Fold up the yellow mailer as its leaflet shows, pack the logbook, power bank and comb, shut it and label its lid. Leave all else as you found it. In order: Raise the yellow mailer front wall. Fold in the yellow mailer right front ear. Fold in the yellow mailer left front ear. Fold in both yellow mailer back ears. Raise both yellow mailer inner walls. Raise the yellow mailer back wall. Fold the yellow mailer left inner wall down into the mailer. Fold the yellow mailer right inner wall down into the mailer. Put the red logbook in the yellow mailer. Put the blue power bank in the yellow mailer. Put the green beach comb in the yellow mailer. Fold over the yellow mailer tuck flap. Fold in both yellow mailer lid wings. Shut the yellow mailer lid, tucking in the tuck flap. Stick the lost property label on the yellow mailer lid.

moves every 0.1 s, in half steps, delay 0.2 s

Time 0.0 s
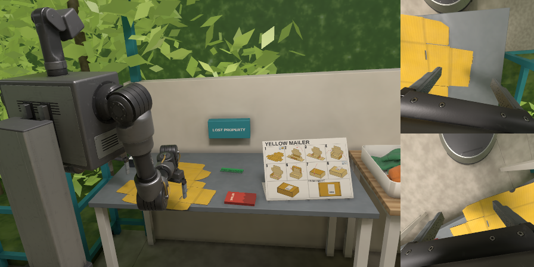C519 R454687570500600500411500546110e446642493 L370686642500600500411500546110e343635570

hold
B505500502
B516500507
B532500513
B546501519
B556501523
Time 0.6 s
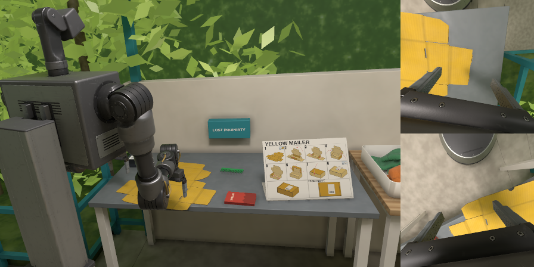C519 R454686573500600501411500545110e447642496 L370685645500600501411500545110e344635571

L502506508 B560501525
B559501523
B552501522
B540501517
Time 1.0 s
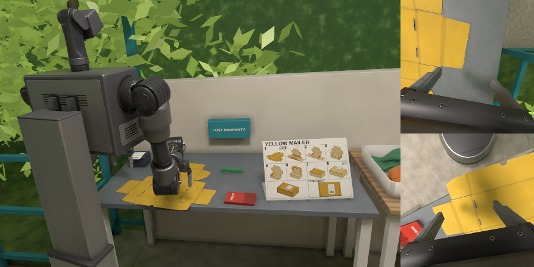C519 R459687600500600500408500539110e455642519 L370686666500600500408500539110e348635588

B525500510
L499496494
hold
hold
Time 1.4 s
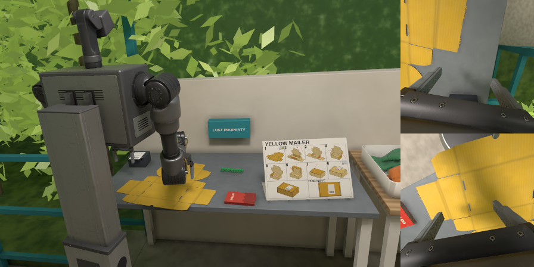C519 R460687617500600499406500535110e461642538 L369687679500600499406500535110e350635602

hold
hold
hold
hold
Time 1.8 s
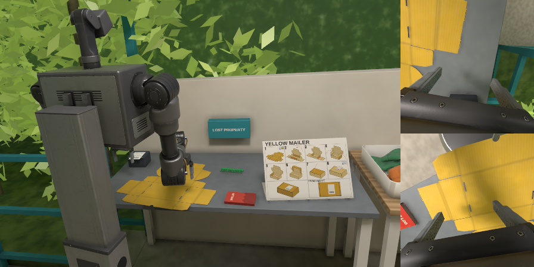C519 R460687615500600500406500535110e461642538 L369686677500600500407500536110e350635602

hold
hold
hold
hold
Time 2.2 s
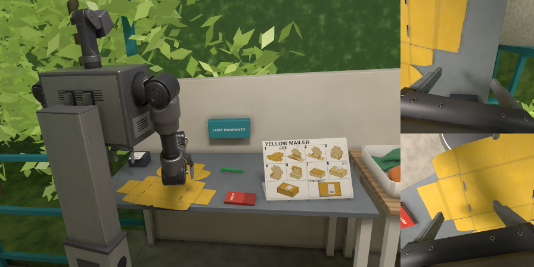C519 R460687615500600500406500535110e461642538 L369686678500600500407500536110e350635602

hold
R500498507503498499500
R498494518507494497500
R495490533512488493500
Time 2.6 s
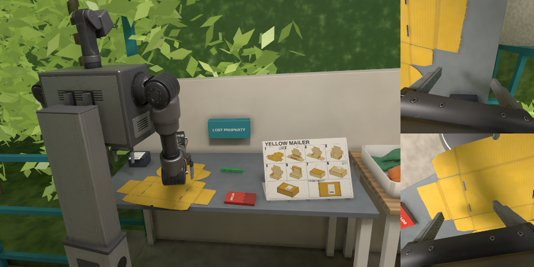C519 R460687616500600500406500535110e461642538 L369686678500600500407500536110e350635602

R491484552517482490500
R487480569522474489500
R481474581526468486500
R473468588530462484500
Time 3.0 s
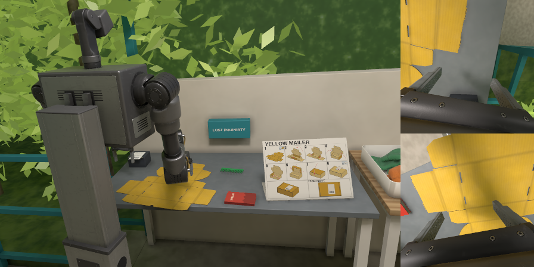C519 R459685623505599509404502527110e463642541 L369686678500600500407500536110e350635602

R464462594534458482500
R453460597536450483500
R444460595537444482500e544472552
R436464590537438482500e550466558
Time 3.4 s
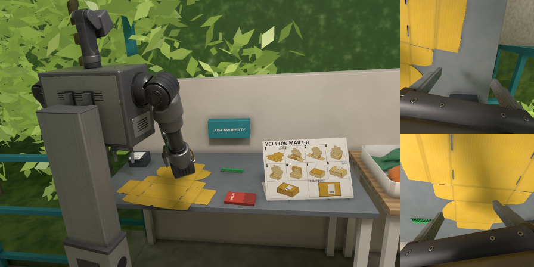C519 R453678641511595531401510502110e469639549 L369686678500600500407500536110e350635602

R432470577534432482500e558458561
R429482561530428481500e558452561
R437496542524424480500e562446562
R452512520516424480500e565438561
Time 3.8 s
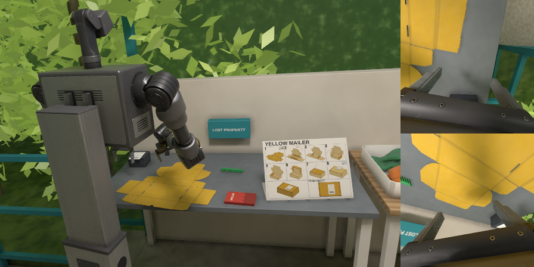C519 R441672657504584555410527466110e478632560 L369686678500600500407500536110e350635602

R482524505506428480500e572426561
R522528496496436481500e578410563
R571520495490450483500e584396562
R612500499483470486500e585384556
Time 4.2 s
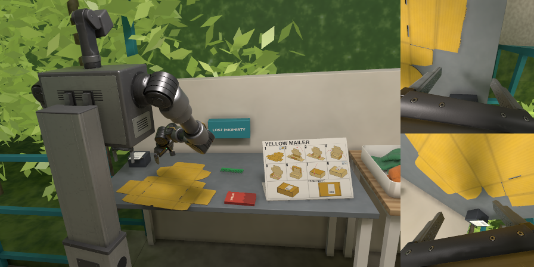C519 R434675661487579560441542432110e491620572 L369686678500600500407500536110e350635602

R646476503479490488500e584374548
R665452506478508490500e579370537
R682430506478522490500e577362526
R690414499478532490500e569360516
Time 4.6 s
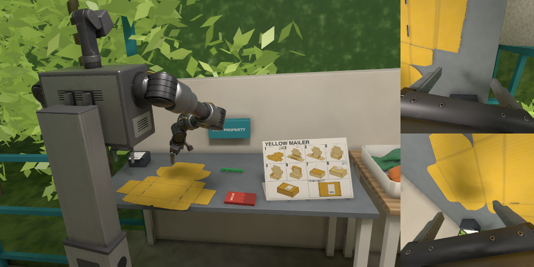C519 R456674661485586549457539418110e507599583 L369686678500600500407500536110e350635602

R697402489478540490500e567356502
R696394476478548493500e560358490
R695384464481554492500e554364478
R685378450483560493500e549372471
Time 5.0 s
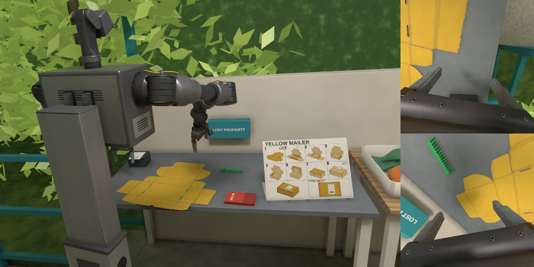C519 R493658660500592538442531424110e521573585 L369686678500600500407500536110e350635602

R675376438485562494500e542378463
R658378429488564497500e536386454
R644378421489566498500e530396453
R625386416491566499500e523404448
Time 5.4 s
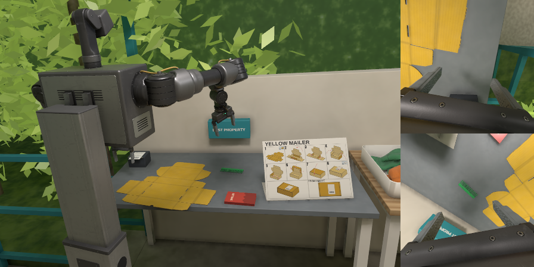C519 R528635650516596525418527449110e531548580 L369686678500600500407500536110e350635602

R609392415494564501500e522416447
R593402413496560502500e518424445
R578414415498556503500e516438448
R561424421498552503500e511446452
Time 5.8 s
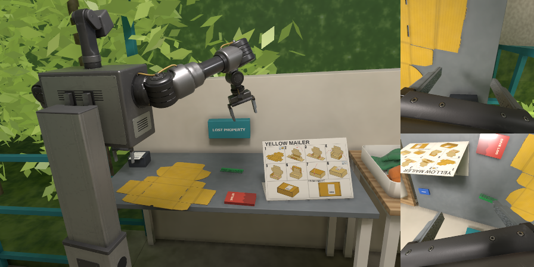C519 R551613634523597512404525486110e537530569 L369686678500600500407500536110e350635602

R549434429498546503500e509456458
R537446438498540503500e506464463
R529458450501534503500e505472467
R521468459501526503500e504478473
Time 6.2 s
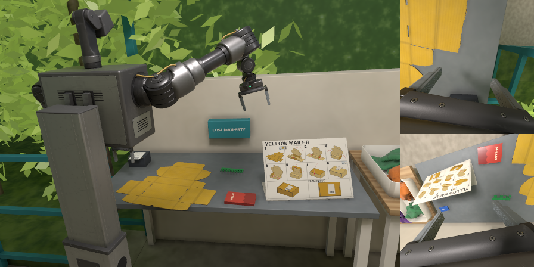C519 R563599619523597503404522518110e539519559 L369686678500600500407500536110e350635602

R515476471499518502500
R508486481499512502500
hold
hold
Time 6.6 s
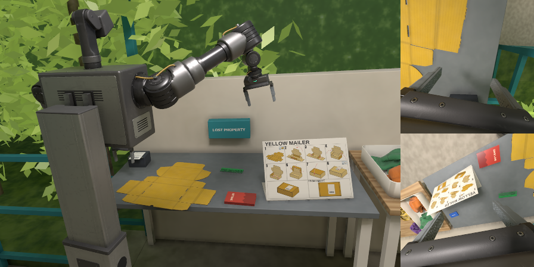C519 R567593611522598499408521534110e540514554 L369686678500600500407500536110e350636602

R500500500
hold
hold
hold
L508496506503502499500
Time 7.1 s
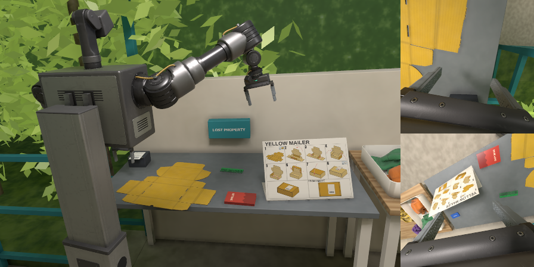C519 R567593611522598499409520536110e540514553 L369686678500600500407500536110e350636602

L525492517507508500500
L547484530514516500500
L573474542523524501500
L600462552529532500500
L627452555536540498500
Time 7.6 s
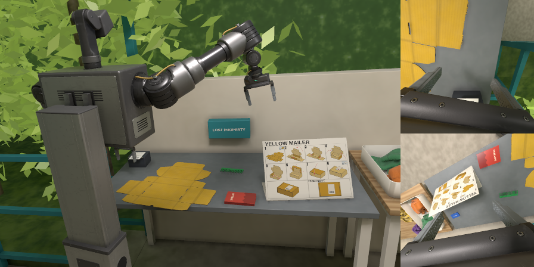C519 R567593611522598499409521536110e540514553 L373685681500600504408498540110e351635604

L654444552539548495500e529474532
L681434539543554493500e530472535
L701426521544562489500e533466540
L718424494542570485500e538466536
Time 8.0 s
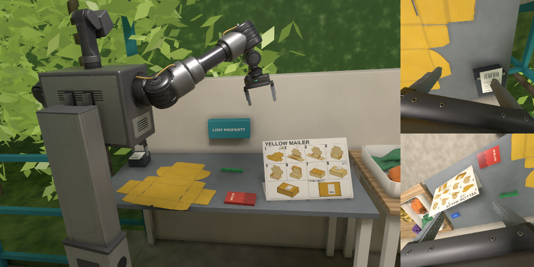C519 R567593611522598499409521536110e540514553 L396676691504596526421487560110e357631609

L722426463538574483500e539460539
L714436431534576482500e536460539
L694448405526576484500e529456542
L661466389517572485500e524454543
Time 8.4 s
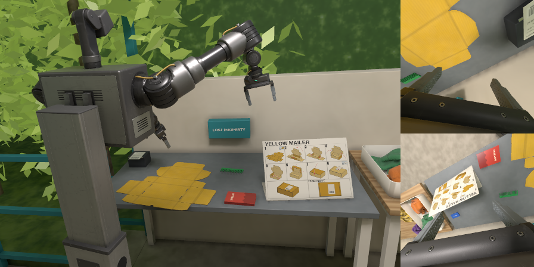C519 R567593611522598499409521536110e541514553 L437662691528585545452472583110e363624616

L621482384508564488500e516452545
L581502386501556491500e504452547
L543518394492548497500e496450548
L509534402486542503500e490450546
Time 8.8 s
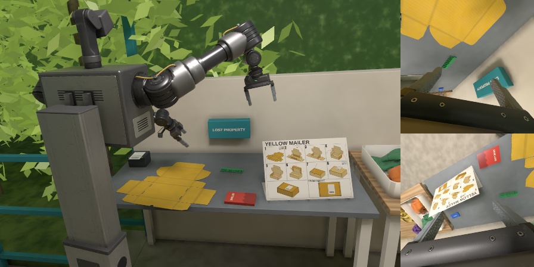C519 R567593611522598499409520536110e540514553 L469655671555575537491462592110e369615624

L479546413482536509500e487450544
L456558426480530515500e485452540
L438560438478522519500e487454537
L425560451477516523500e486456534
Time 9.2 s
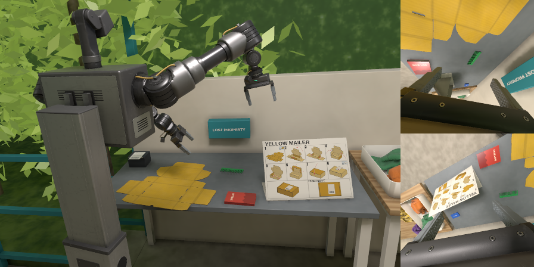C519 R567593611522598499409520536110e540514553 L473660652562577515518468593110e367606633

L417554462479512524500e487460530
L417548472480508525500e489466524
L423538481484506523500e491470520
L434530486486502520500e494476515
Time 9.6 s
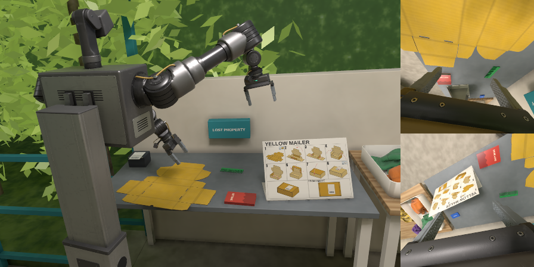C519 R567593611522598499409520536110e541514553 L460672641551586496532485593110e365598640

L450520492490502515500e495482511
L469512496493500510500e498488506
L484506499
hold
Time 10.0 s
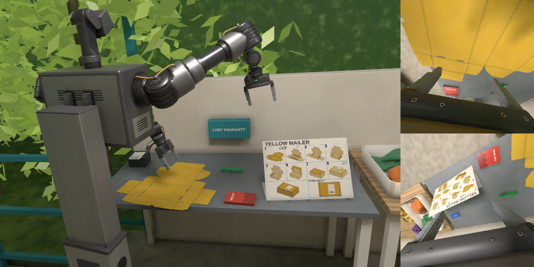C519 R567592611522598499409520536110e541514553 L447678639539591487535498593110e363593643

L498500499
hold
hold
R458524493499488502460
R417550490496474502460
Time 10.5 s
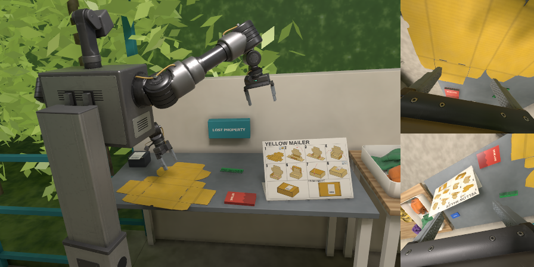C519 R567593611522598499409520536110e541514553 L445679638537592486536500593110e362592643

R392566484495466504460
R392566484495466504460e507516500
R394566485497466505471e502518511
R391566486495466504500e497518522
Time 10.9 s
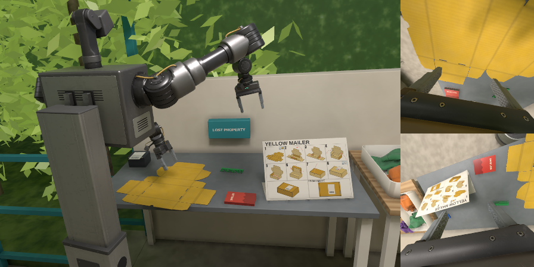C519 R552602609520598500404520520081e542516551 L445679638537592486536500593110e362592643

R391566486494466505500e494522530
R391566486495466507500e488524538
R391568486497464505500
R393566487497464505500
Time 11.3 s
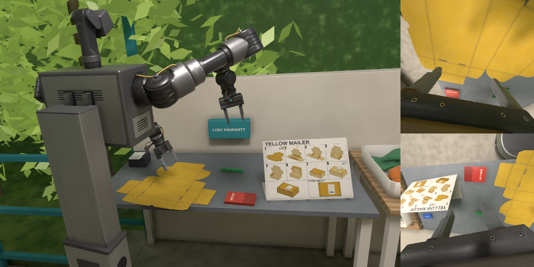C519 R531615606518598501402518497060e542520555 L445679638537592486536500593110e362592643

R394566485497466505500
R394564485497466505500
R391566486498466503500e458538573
R394566485498466503500e447542578
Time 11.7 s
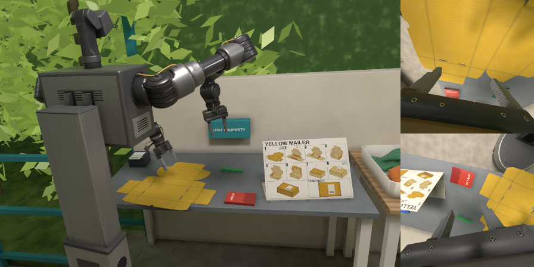C519 R511628604515599503405515474060e538526565 L445679638537592486536500593110e362592643

R394566485498466503500
R394564485497466505500
R392566484498466503500
R394566485498466503500
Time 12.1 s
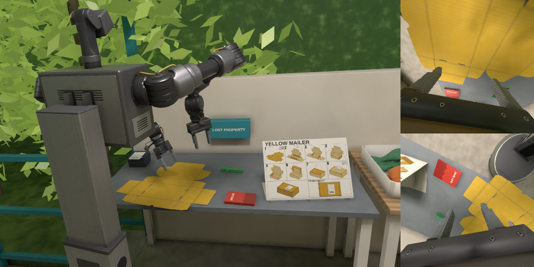C519 R490641601512599504413512452060e529534580 L445679638537592486536500593110e362592643

R392566484499466504500e416568566
R393564487499466504500e410566557 Le500502500
R394566485501464503500e402568552
R394566485501464503500
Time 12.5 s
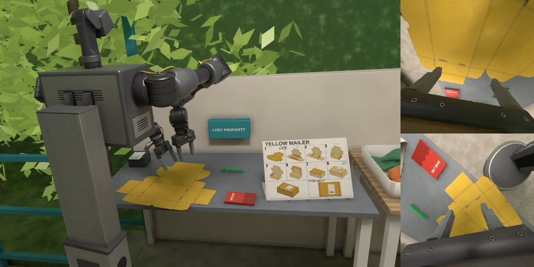C519 R469654599509600505426510433060e514547594 L445679638537592486536500593110e362592643

R395566484501466503500
R394564485501466503500
R394564485499466502500
R396562485501466503500
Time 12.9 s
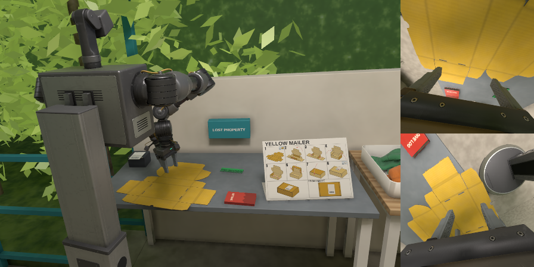C519 R448667596506600507444509418060e496561603 L445679638537592486536500593110e362593643

R416552488501472503500e435570496
R438538491501480503500e460556492
R469520496e480532494
Re489510498
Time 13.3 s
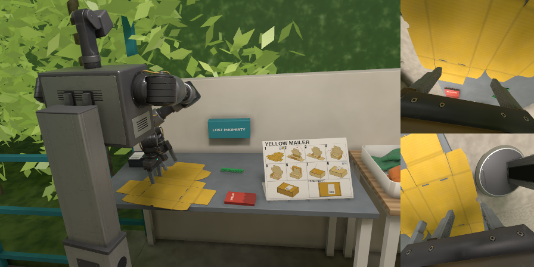C519 R430678594503600507462508408060e478575605 L445679638537592486536500593110e362593643

hold
hold
hold
R501546503500498500500e515554479 L500544500500500500470
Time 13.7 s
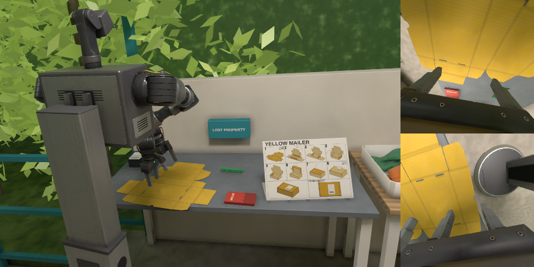C519 R427680593502600507464508407060e475579604 L445679638537592486536500593110e362593643

R502592504e513588463 L499590502
R506626502e512614447 L498624499
R507620505e506598448 L503616502502500501500
R503600502500500500500e501578457 L500596500
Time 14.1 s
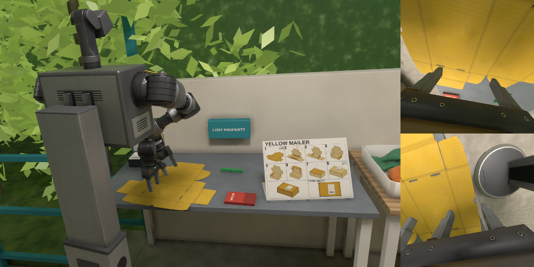C519 R427691594503600507465507407060e477587601 L445690639537592486536500593099e364597641

R502572501 L498570499
R499542502 L497542501
R498524499e501522484 L498528499
R500512500e506520485 L502516501
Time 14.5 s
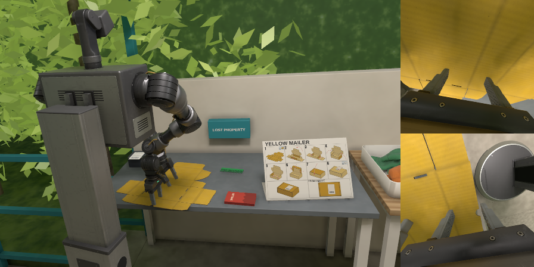C519 R428708595503600507465507407060e477602593 L445707639536592486536500593080e372606632

R501508498e509518484 L501512498
L500512500
L497512501
R498500499 L496510502
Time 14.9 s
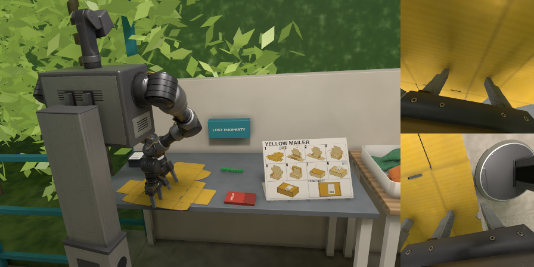C519 R428711595503600507465507407060e478606590 L445711639536592486536500593080e375608629

L496510502
hold
hold
hold
